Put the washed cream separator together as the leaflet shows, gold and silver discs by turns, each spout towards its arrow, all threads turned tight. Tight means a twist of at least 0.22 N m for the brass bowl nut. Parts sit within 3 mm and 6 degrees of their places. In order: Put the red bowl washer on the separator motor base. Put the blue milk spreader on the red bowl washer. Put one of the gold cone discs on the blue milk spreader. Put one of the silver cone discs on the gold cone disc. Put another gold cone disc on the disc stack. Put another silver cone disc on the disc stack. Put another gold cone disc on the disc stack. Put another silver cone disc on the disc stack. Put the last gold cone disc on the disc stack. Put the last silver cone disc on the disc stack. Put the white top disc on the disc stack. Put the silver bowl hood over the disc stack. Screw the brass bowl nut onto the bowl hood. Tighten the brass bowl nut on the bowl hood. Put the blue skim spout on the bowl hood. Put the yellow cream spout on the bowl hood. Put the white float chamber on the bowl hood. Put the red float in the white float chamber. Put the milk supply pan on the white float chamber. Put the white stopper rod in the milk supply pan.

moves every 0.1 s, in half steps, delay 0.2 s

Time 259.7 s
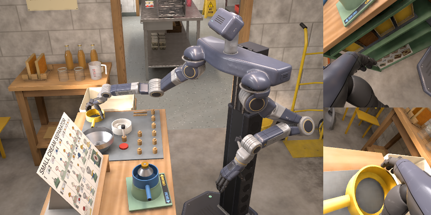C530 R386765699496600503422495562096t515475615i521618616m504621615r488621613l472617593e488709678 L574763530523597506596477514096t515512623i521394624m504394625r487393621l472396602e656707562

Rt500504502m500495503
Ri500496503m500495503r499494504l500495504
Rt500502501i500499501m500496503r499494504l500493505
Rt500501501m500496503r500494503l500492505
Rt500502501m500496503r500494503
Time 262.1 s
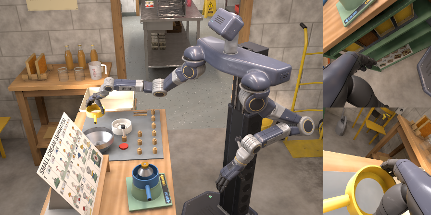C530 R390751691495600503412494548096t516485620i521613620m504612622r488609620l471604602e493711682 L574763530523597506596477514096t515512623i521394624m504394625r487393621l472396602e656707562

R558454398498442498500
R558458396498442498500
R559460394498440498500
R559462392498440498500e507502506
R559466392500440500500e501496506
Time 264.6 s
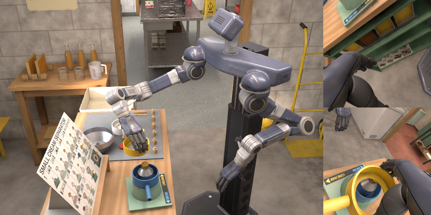C530 R467716545504600497568495427096t515484620i521612620m504612622r488609620l471604602e470693634 L574763530523597506596477514096t515512623i521394624m504394625r487393621l472396602e656707562

R526548457500474500500e522488439
R509560488
R499560504498500502500
R499548506
R499526504
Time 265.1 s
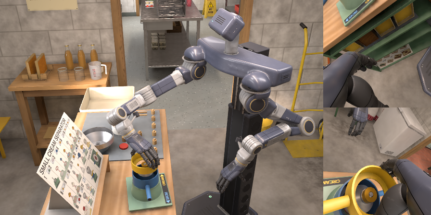C530 R475728531504600498586495448096t515484620i521612620m504612622r488609620l471604602e475689612 L574763529523597506596477514096t515512623i521394624m504394625r487393621l472396602e657707562

R502508502500500500500
hold
hold
hold
hold
Rt499506501r500496502
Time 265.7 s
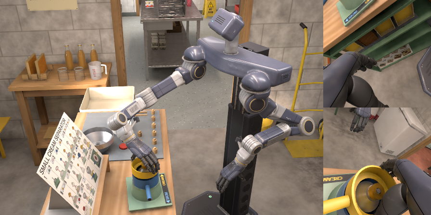C530 R475733531504600497586495449096t515484620i521612620m504612622r488609620l471604602e476692613 L574763530523597506596477514096t515512623i521394624m504394625r487393621l472396602e657707562

R501498504
R501498506
Rt499506502r501494502
hold
hold
R502500500498502500500
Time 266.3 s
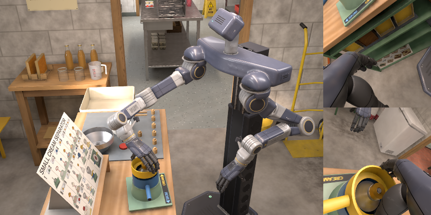C530 R475733531504600497586495448096t516483620i521612620m504611623r488608621l471604602e476692613 L574763530523597506596477514096t515512623i521394624m504394625r487393621l472396602e656707562

R504502501
R503510503498502500500
R502516502
hold
R502502502t497507501i499493503
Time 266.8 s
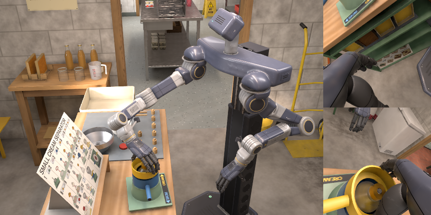C530 R475735531504600496585494447096t516483620i521612620m504611623r488608621l471604602e476693614 L574763530523597506596477514096t515512623i521394624m504394625r487393621l472396602e656707562

hold
hold
Rt498505501i499494502m501496501r500496501l501500501
Rt499502501i500498501m500499501r500499500l501500500
R500498502t500499500i500501500m500501500r500501500l500500499
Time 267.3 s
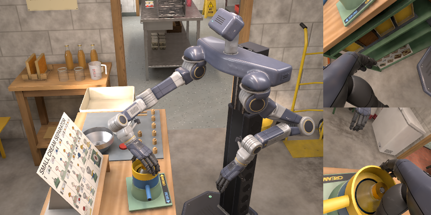C530 R475736531504600496585494447096t516483620i521612620m504611623r488608621l471604602e476694614 L574763530523597506596477514096t515512623i521394624m504394625r487393621l472396602e656707562

Rt500498498i500502498m500502498r500502499l499503498
Rt501497498i500503497m500503497r500503498l499505497
Rt503496498i500504497m500504497r500504497
Rt499490495i500509493m500511492r500514490l499513490
Ri500507495
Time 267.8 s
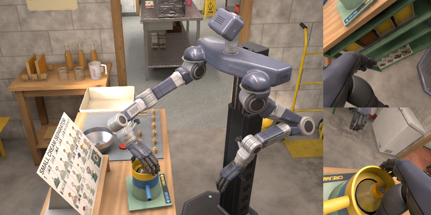C530 R475736531504600496585494447096t516480618i521614619m504614621r487610620l472604603e476694614 L574763530523597506596477514096t515512623i521394624m504394625r487393621l472396602e656707562

Rt495495496
Rt499497498i500502499m500502499r500503497l500505496
Rl500504496
Rt501499499l499505496
R502496502l499504496
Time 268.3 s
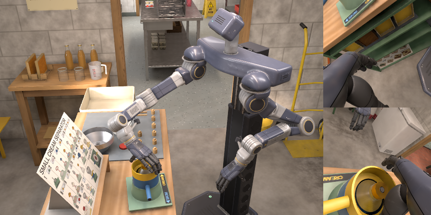C530 R475736531504600496585494447096t514470613i521624612m504625613r487624610l472616593e476694614 L574763530523597506596477514096t515512623i521394624m504394625r487393621l472396602e656707562

R501478504
R499460512500502500500
R488454546500512500500
R475458585500522500500e473516592
R467470611500528500500e480526616
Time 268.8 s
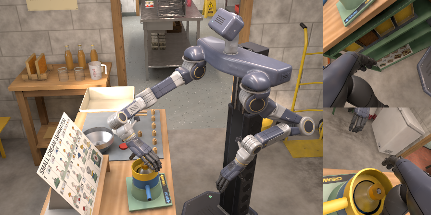C530 R475732532504600496584494447096t515469612i521624612m504625613r487625609l471620589e475693615 L574763529523597506596477514096t515512623i521394624m504394625r487393621l472396602e656707562

R465480621500530498500e494532620
R465488621500532498500e509536615
R465494619502532498500e521534609
R465498619502532498500e530530603
R465502621502532498500e538530597
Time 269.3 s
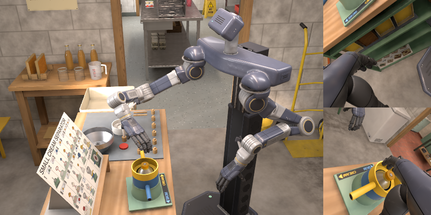C530 R466724560503600495568494427096t515469612i521624612m504625613r487625609l471620589e472701645 L574763530523597506596477514096t515512623i521394624m504394625r487393621l472396602e656707562

R465506621502532500500e543528590
R465508619502532500500e549524581
R465510619500532498500e552522571
R465512619500532498500e553520563
R465516619502532500500e553516555
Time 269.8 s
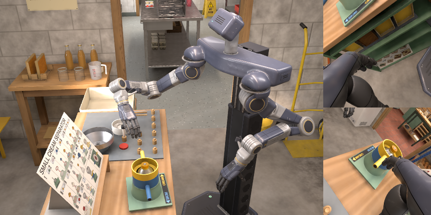C530 R456725593502600495542494409096t515469612i521624612m504625613r487625609l471620589e484709671 L574763530523597506596477514096t515512623i521394624m504394625r487393621l472396602e656707562

R465516617502532500500e553512549
R465520617502532500500
R465526617502530500500
R466532615500530500500
R466536613500532500500e537504525
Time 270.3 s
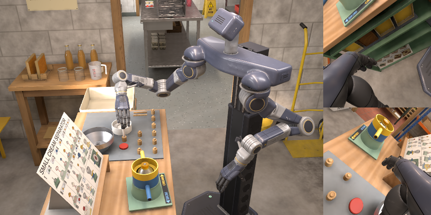C530 R445731628500600494510494401096t515469612i521624612m504625613r487625609l471620589e501715687 L574763530523597506596477514096t515512623i521394624m504394625r487393621l472396602e656707562

R467546609502530500500e534502522
R471556602502528500500e528504514
R478568579502522500500e521510505
R483574556502514500500
R492564527502508500500
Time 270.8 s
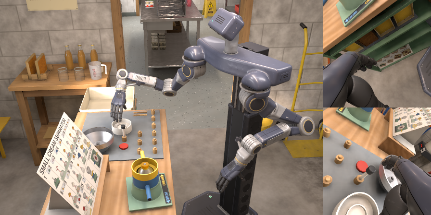C530 R436744658499600494482494402096t515469612i521624612m504625613r487625609l471620589e510716691 L574763530523597506596477514096t515512623i521394624m504394625r487393621l472396602e656707562

R498546508
R502522498
R502504498
hold
hold
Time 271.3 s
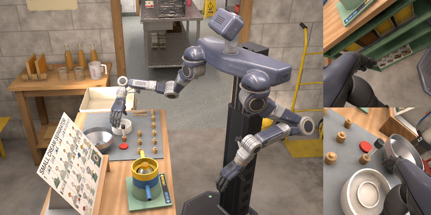C530 R434757663499600495477495403096t515469612i521624612m504625613r487625609l471620589e511719690 L574763530523597506596477514096t515512623i521394624m504394625r487393621l472396602e656707562

hold
hold
R503498497
hold
R503500497
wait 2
